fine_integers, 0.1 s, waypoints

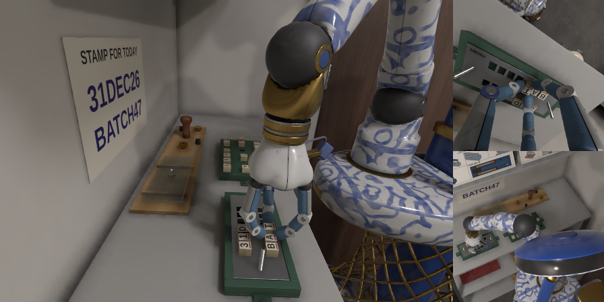R 407 298 43, 1 0 -100, -1 100 0, 17, tips 0 -16 146, 15 8 147, -15 8 146. Base. Camera 492 611 307, -3 -91 -40, -100 0 5
40749,29781,4295,-109,31362,67,1732,0,-1605,14639,1464,824,14650,-1496,835,14636,0,0,0

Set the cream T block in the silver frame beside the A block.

40808,29826,4328,-93,31382,50,1898,0,-1681,14632,1564,924,14650,-1596,935,14636,-5,54,-8
